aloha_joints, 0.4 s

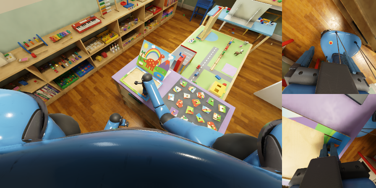R joints -28 20 81 0 -101 119, 501 7 812, 0 0 -100, -100 1 0, 12. L joints -11 -34 119 0 -84 11, 215 190 726, 0 0 -100, 0 -100 0, 94. Torso joints 674. Base. Camera 94 7 1580, 46 5 -89, 11 -99 0
[-0.186, -0.602, 2.073, 0.000, -1.471, 0.186, 1.00, -0.487, 0.346, 1.421, 0.000, -1.769, 2.070, 0.13, 0.674, 0.000, 0.000, 0.000]

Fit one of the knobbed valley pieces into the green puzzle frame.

[-0.186, -0.603, 2.073, 0.000, -1.471, 0.187, 1.00, -0.490, 0.336, 1.422, -0.001, -1.758, 2.073, 0.30, 0.674, 0.000, 0.000, 0.000]
